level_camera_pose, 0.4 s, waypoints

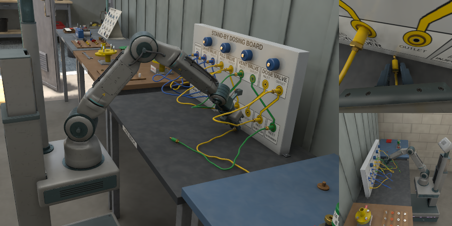R 316 579 1317, 45 79 42, 68 1 -73, 23. Base. Camera 604, 2 37 93, 100 -4 0
R579645579545579542568501427023 B500500500

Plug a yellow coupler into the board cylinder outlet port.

R579647579 B500500501
